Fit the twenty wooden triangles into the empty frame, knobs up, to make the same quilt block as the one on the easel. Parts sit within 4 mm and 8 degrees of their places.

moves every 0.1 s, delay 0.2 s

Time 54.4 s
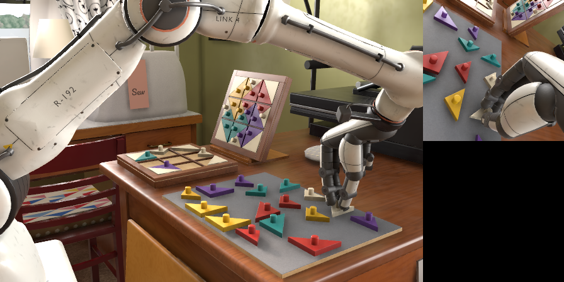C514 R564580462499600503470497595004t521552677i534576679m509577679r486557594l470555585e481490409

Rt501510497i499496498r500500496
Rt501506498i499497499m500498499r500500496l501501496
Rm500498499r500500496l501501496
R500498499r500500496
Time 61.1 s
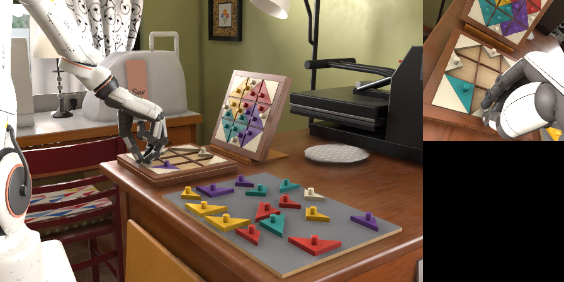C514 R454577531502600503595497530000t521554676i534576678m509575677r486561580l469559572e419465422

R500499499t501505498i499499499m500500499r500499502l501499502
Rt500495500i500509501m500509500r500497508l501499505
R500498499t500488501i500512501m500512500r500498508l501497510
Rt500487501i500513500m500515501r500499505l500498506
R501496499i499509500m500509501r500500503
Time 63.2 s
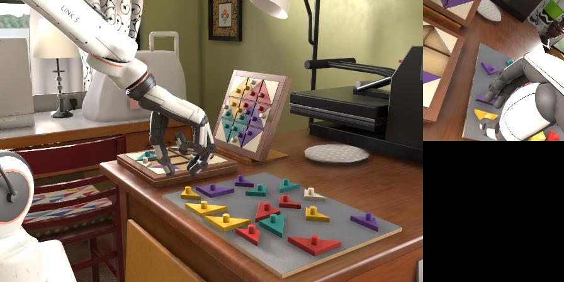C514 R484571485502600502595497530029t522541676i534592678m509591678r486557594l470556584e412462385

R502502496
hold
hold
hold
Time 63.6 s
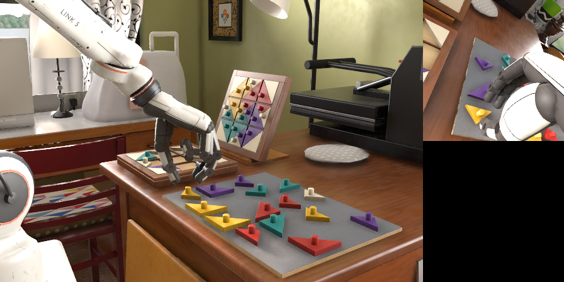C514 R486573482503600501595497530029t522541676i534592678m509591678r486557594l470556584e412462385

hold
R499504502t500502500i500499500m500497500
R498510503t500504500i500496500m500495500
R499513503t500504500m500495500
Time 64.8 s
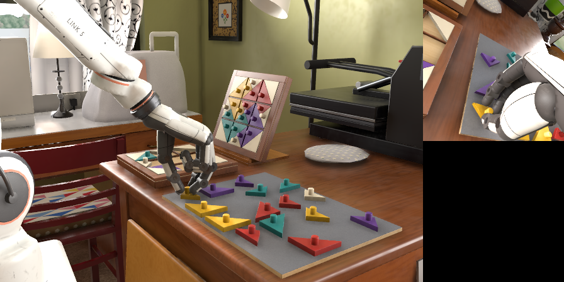C514 R485580484503600501595497530007t521551677i534581678m509578678r486557594l470556584e414462390

Ri499495500
Ri499495500
Rt500503500i499500500m500499500
Rt501508498i499499499m500498499r500500497l500500498
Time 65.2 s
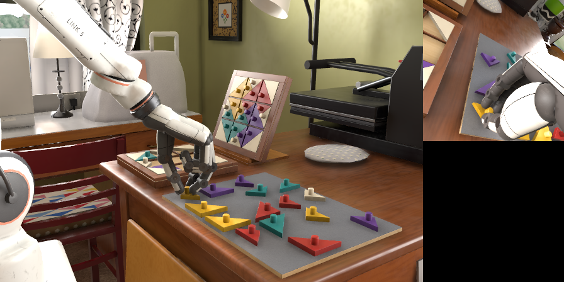C514 R485580484503600501595497530006t521550677i534576678m509579678r486557594l470556584e414462390

Rr500500496l501500496
Rt500507498i500497498m500497499r500500496
Ri499496498r500500496l501501496
Rr500500496l501501497
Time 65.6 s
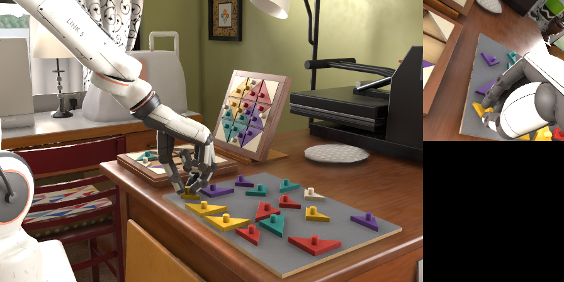C514 R485580484503600501595497530004t522553676i533577678m509578677r486557590l470556581e414462390

R500500500i499496499r500501496l500501497
Rr500501496l500501497
Rr499501496l500501497
Rt501507498r499501496l500501497
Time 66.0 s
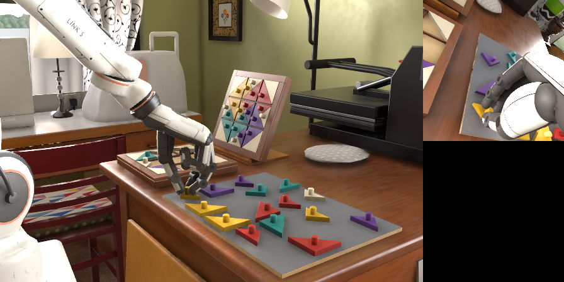C514 R485580484503600501595497530004t521552676i533577678m509578677r486557585l470558576e414462390

R500496499t501508498l500501497
R500488499r500502498l500501498
R500480501m500497499
R500477504500497500500r500502499
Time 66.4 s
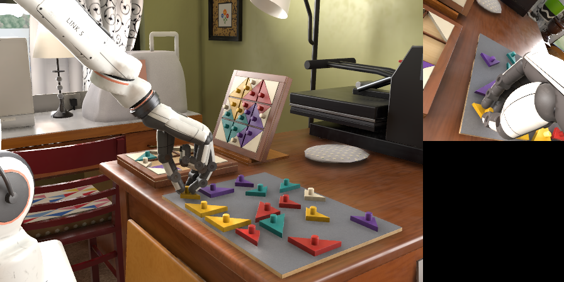C514 R485578484503600501595497530004t521553677i534577678m509578677r486559581l469559573e414462388

R500477512500492501500i499495498r499502499
R501480523500486501500t501509497m499496498
R501486533500480501500
R500492539500476501500t501510497m500496498
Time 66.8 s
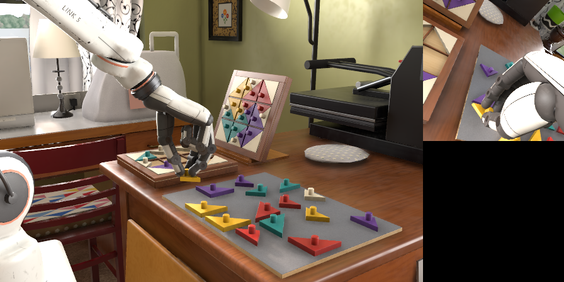C514 R485568490502600501591497541003t521553676i534577678m509578677r485561580l469559572e413462386

R500495541501475500500i498494498
R500498538501477500500
R501499535501478500500
R501499533502479500500
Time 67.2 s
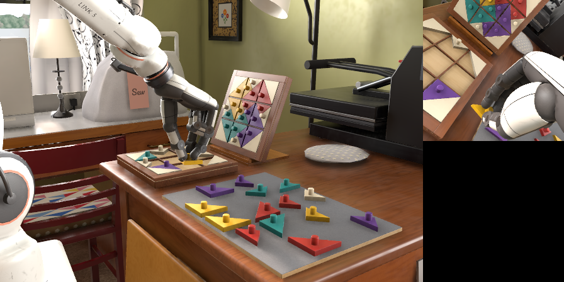C514 R485566507502600500571499570003t521554676i533577678m509577677r485561580l469559572e418461396

R500499532502480501500
R500500532502480501500
R500500533502480501500
R500500533502479501500
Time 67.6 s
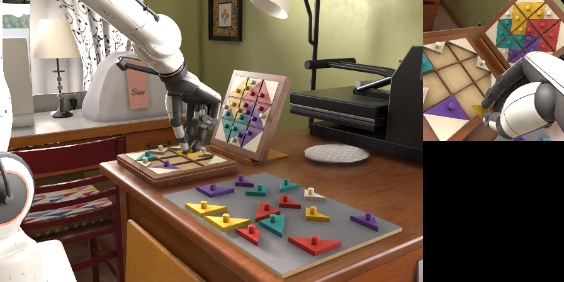C514 R485566522501600501546499589003t521554676i533577678m509577677r485561580l469559572e424462407

R500500536502477501500
R500501540502475501500
R500503542502474501500
R500505542502475501500
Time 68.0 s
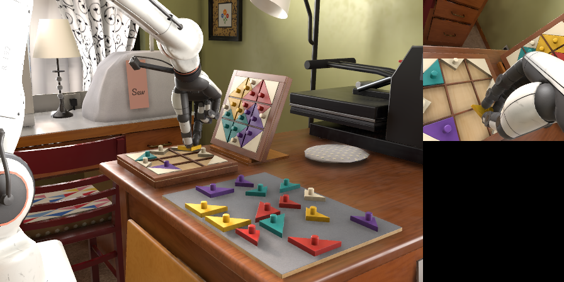C514 R485566538501600501513499599003t521554676i533577678m509577677r485561580l469559572e433466421

R500505535501478501500
R500505528501482501500
R500504518502489501500
R499504508502495501500
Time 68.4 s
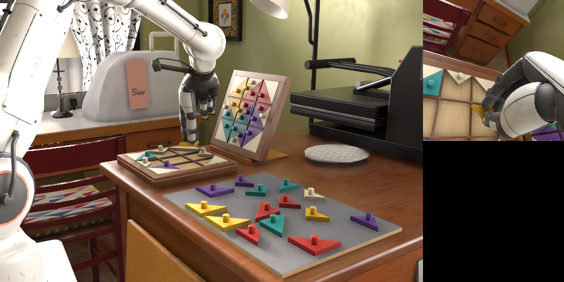C514 R485569554500600501479499598002t521554676i533577678m509577677r485561580l469559572e444476437

R499501502501498501500
R500500500
hold
hold
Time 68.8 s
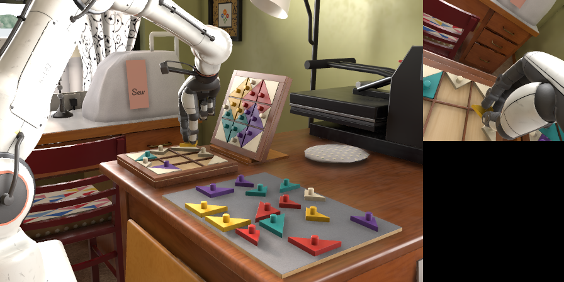C514 R485570557499600502474498597002t521554676i533577678m509577677r485561580l469559572e446478440

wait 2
R499498499
Rt503509498i499494498
R499498499
hold
Rt502506498i499495498
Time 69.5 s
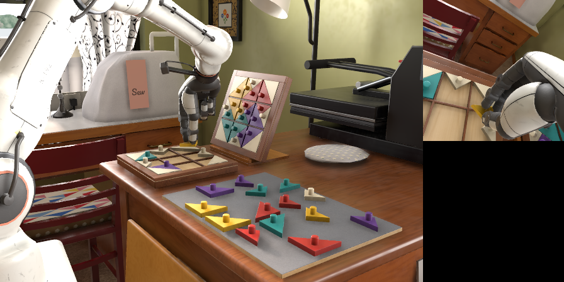C514 R485570557499600502475498597002t521554677i534577678m509577677r485561580l469559572e446478440

Rm500497499
Rt501506498
R501501498499502501500
R503503498498504503500
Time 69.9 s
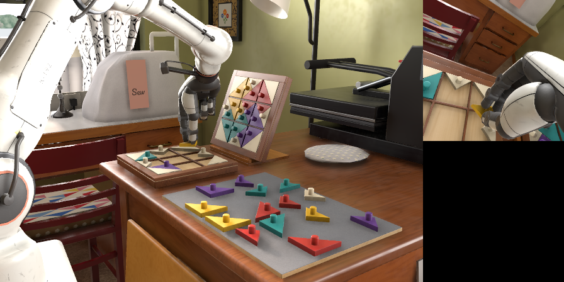C514 R485570557499600502475498597002t522553676i534577678m509577677r485561580l469559572e446478440

R504504498497505504500
R503504498497505504500
R502504499498505504500
R502504498498504503500
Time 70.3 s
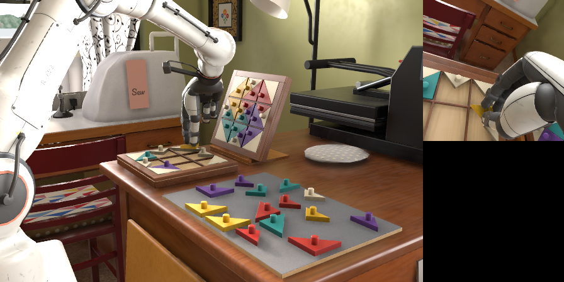C514 R486572556494600498481501598002t522553676i534577678m509577677r485561580l469559572e447480441

R502504498499503502500
R501504499
R500504499500500500500
R500504499
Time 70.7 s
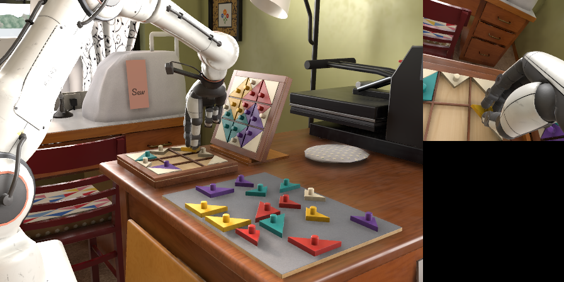C514 R487574556490599497486502599002t522553676i534577678m509577677r485561580l469559572e448481442

R501502501
R502500503
R502499504
R501500501501500498500
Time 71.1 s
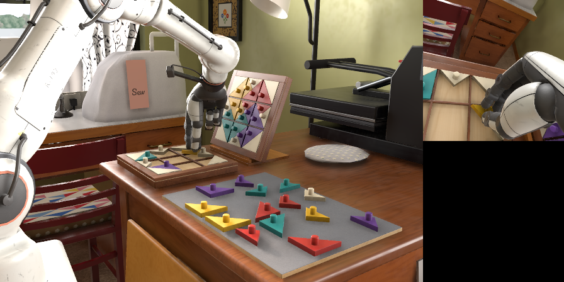C514 R487576557490599496486502599002t522553676i534577678m509577677r485561580l469559572e449482444

R498501498504500494500
R496502497505500492500t501508498
R496503497504500493500t501509498
R498502497503500496500t501508498
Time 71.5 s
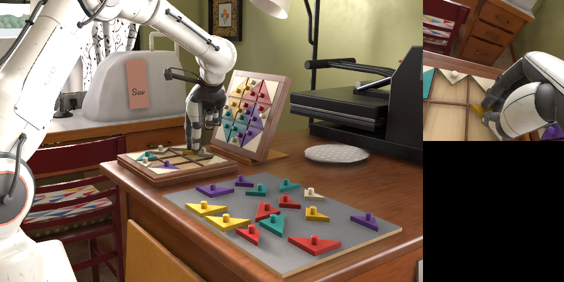C514 R487576557497600500486499599002t522553677i534576678m509577677r485561580l469559572e447479442

Rt501507498i499497499
Rt501508498
Ri499496499m499497499
Rt501509497
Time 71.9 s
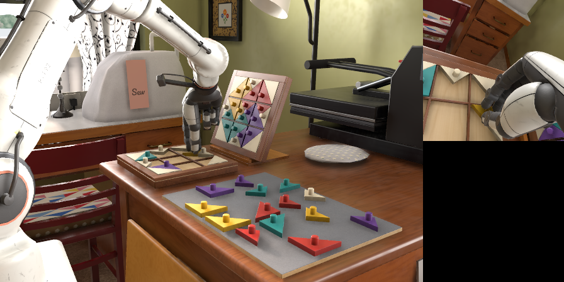C514 R487577557500600503486497599002t522553677i534576678m509577677r485561580l469559572e445478440

R499500499t501504498i499498499m500498499
Rt500499500i500500499m501500500
R500499499t500499500i500501500m501502500
R500498498t500498500i500502500m500503500
Rt500498500i500503500m500503500
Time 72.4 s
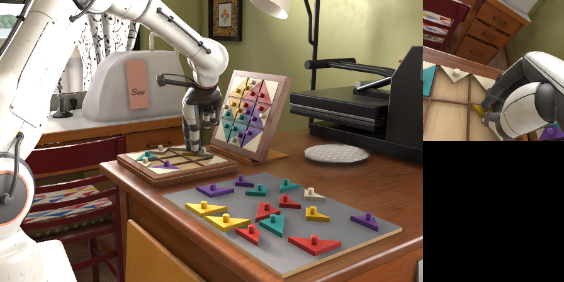C514 R487577557500600503486497599004t522552677i534577677m509577677r485561580l469559572e445478440

R499497499t500497500i500504500m500504500
R499492499t500492500i500510500m500509500r500500504l500500503
R500486499t500491500i500512501m500511501r500499506l500499505
R502481496500499500500t500494500r500497510l500498505
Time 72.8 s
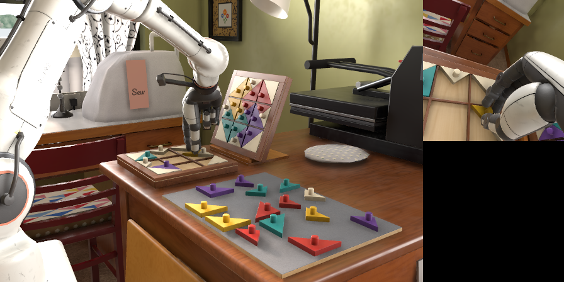C514 R487576557500600503486497599014t521547677i534583677m509583677r485561581l469559573e445478440

R503480493500498500500r500499505l501497507
R509483483500495500500r500500503
R516489470499490501500r500500503l501498504
R523493458499487501500l501500502
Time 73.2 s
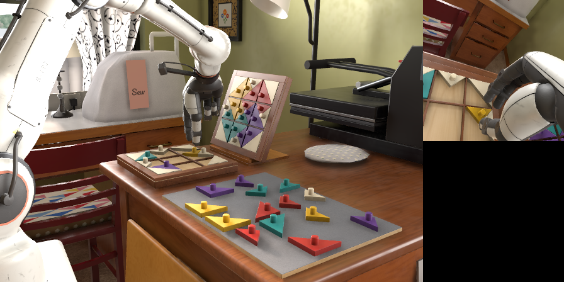C514 R489568554500600503482497598029t521541677i534591678m509591678r486559589l469556582e445476437

R528497449499484501500l501500502
R530500445499483501500r500499502
R530503446499483501500
R529505447499483501500
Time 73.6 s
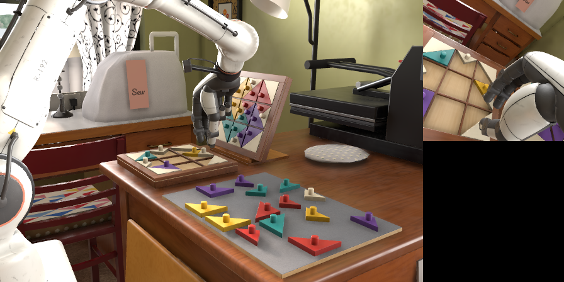C514 R500567533500600503460497592029t521541677i534591678m509591678r486558592l470555584e450475430

R529508447498483501500
R526509453498485501500
R521509462498488501500
R514508474498492501500
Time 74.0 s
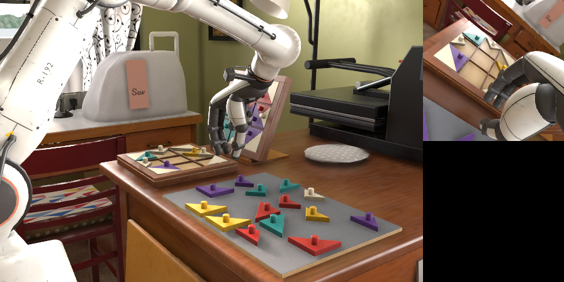C514 R512570512499600503439497579029t521541677i534591678m509591678r486557593l470555585e458477426

R507506486498496500500
R502504494
R500501497499499500500
hold
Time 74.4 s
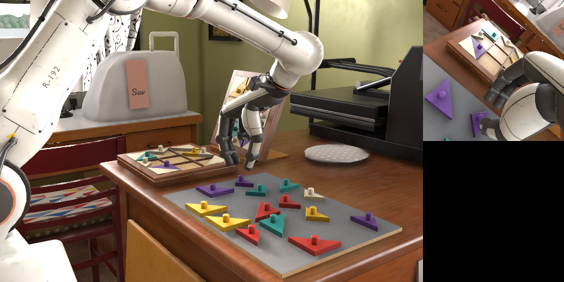C514 R516573504498600502433498574029t521541677i534591678m509591678r486557593l470555585e461479426

R500499499
Rt500501500i500498500m500499500
R500502497t500505500i500494500m500495500
R502507495t500505500i500494500m500495500
R502511494t500505500i500494500m500494500
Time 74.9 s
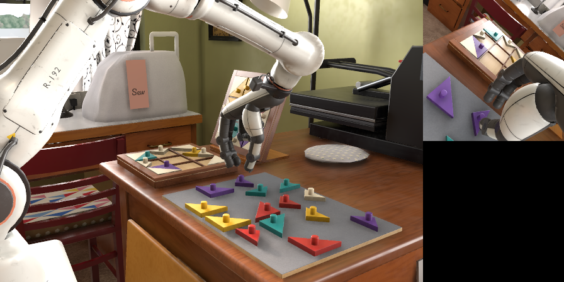C514 R516573504498600501433498574027t521542677i534590678m509590678r486557593l470555585e462479426

R502512495t500504500i500494500m500494500
R500510497t500504500i500494500m500494500
R499508498t500504500i500493500m500494500
R499505499t500505500i500493500m500494500
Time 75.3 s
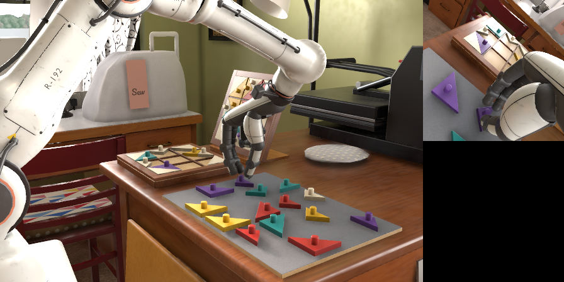C514 R518578502498600501433498574012t522548677i534582679m509582678r486557593l470555585e463480426

Rt500505500m500494500
Rt500501499i499497499m500499499
R500500499t500504498i499496498m499498498r500500499l500500499
Rt500508497i498495498m499497498r500500496l501500496
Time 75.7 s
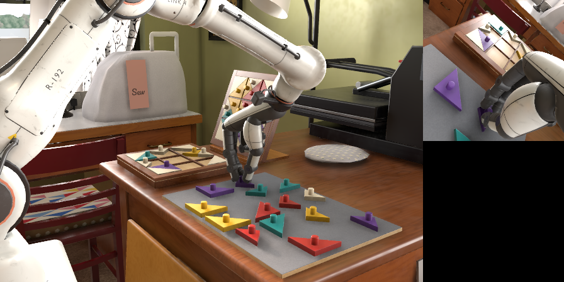C514 R517580502498600501433498574003t522552677i535576679m509576679r486557593l470555585e464480427

Rt501510497i498494498m500496498r500500496
Rm500496498r500500496l501501496
Rr500500496l501501496
Rr500501496
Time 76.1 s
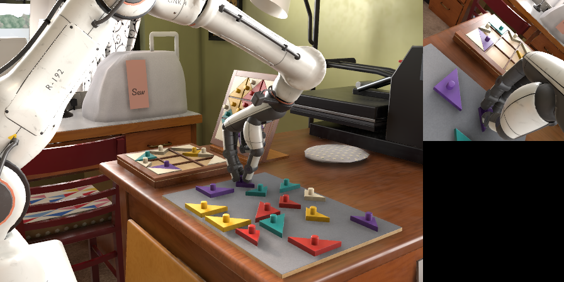C514 R517580502498600501433498574002t521553676i534575678m509576678r486557589l470556581e464480427

R500494499r500501496l500501497
R499486499r500501496l500501497
R498479500500502500500
R496477501500503500500r500501497l500501497
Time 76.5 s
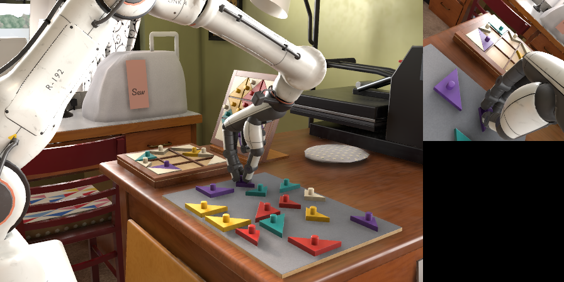C514 R517578502498600501433498574001t522553676i534575678m509576677r486558584l470557576e463480426

R489478504500508500500
R481481508501515500500r499502498l500501498
R474485511501521500500
R470491513501525500500
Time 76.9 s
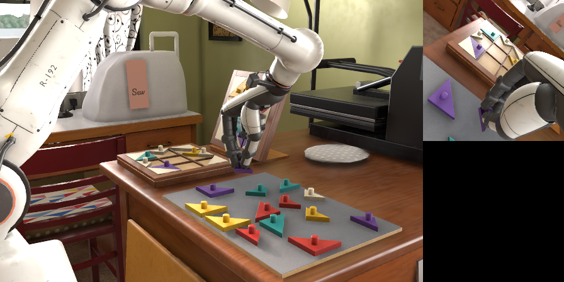C514 R514569504498600501440498580001t522553676i534575678m509576677r486559581l469558573e456474422

R466496515501527499500t501509498r500501499l500501500
R466498515501528499500
R466499515501527499500
R468499514500526499500
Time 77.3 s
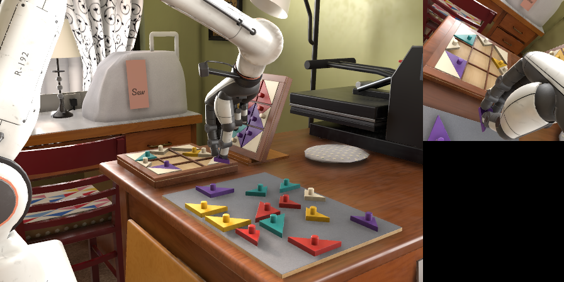C514 R501566511499600502474498597001t522553676i534575678m509576677r486561580l469560572e439466415

R470499513500524499500
R475499511501521499500
R478499509501518499500
R480499508501516499500
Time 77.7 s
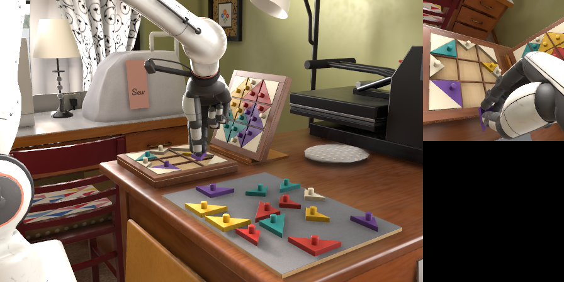C514 R488566517500600502512498599001t522553676i534575679m509576677r486561580l468560572e427463408

R482500508501514499500
R484500507500513500500
R485500507500513500500
R485500507500513500500
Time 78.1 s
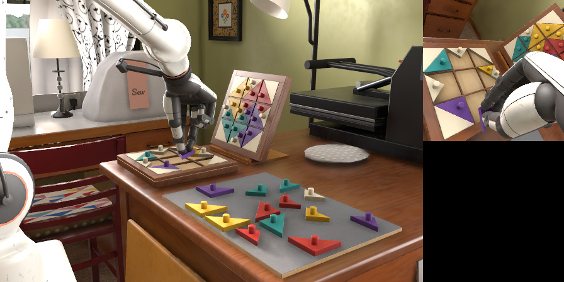C514 R480566521501600502535497594001t522553676i534575679m509576677r486561580l468560572e423462405

R484501507500513500500
R484502507500513500500
R484502507500513500500
R485502507500513499500
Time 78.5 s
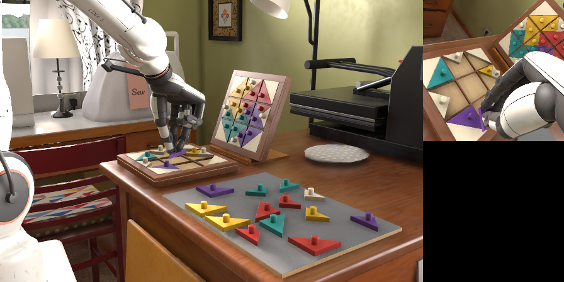C514 R473567524501600502553498585001t522553676i534575678m509576677r486561580l468560572e421462405

R485503508500514499500
R484504508501514500500
R489504505501510500500
R494502502500505500500
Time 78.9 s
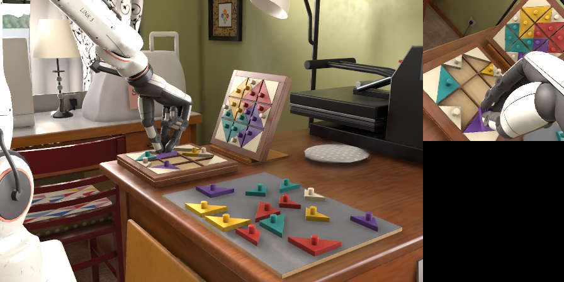C514 R466569528502600502569497573001t522553676i534575679m509576677r486561580l468560572e421462409

hold
Rt500509497m500497499
hold
hold
